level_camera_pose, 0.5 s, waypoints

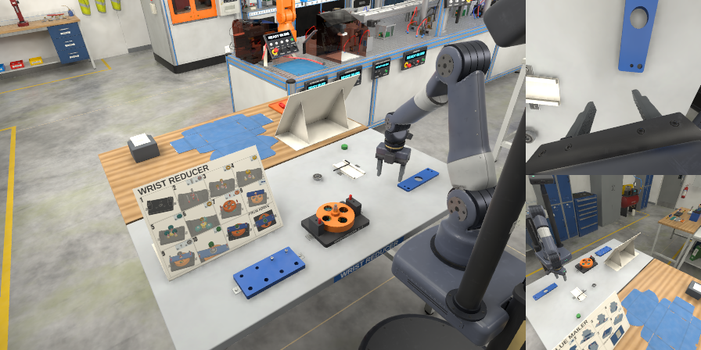R 420 766 1077, 0 100 0, 82 0 -58, 68. Base. Camera 834, -4 56 83, 100 8 0
R605691519500600500582500442068 B500500500

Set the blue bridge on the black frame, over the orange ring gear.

R640698530500600500554499416068
